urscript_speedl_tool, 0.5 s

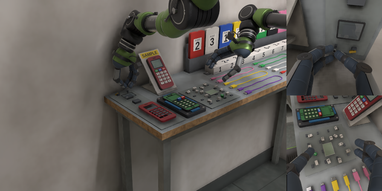R 262 452 1164, -70 69 -15, -37 -18 91, 85, tips 0 -51 146, 12 50 146, -12 50 146. L -77 500 1172, 1 98 21, -80 13 -58, 0, tips 0 9 146, 12 -9 147, -12 -7 146. Base. Camera 534, -1 42 91, 100 3 0

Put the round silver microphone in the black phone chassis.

speedl(in_tool([0.000, 0.000, 0.000, 0.00, 0.00, 0.00]), a=5) # right
rq_move(83) # right
set_thumb([0.000, 0.000, 0.000]) # right
set_index([0.000, 0.000, 0.000]) # right
set_middle([0.000, 0.000, 0.000]) # right
speedl(in_tool([0.017, -0.007, -0.008, 0.00, 0.00, -0.02]), a=5) # left
rq_move(255) # left
set_thumb([0.000, 0.000, 0.000]) # left
set_index([0.000, 0.000, 0.000]) # left
set_middle([0.000, 0.000, 0.000]) # left
set_base([0.000, 0.000, 0.000])
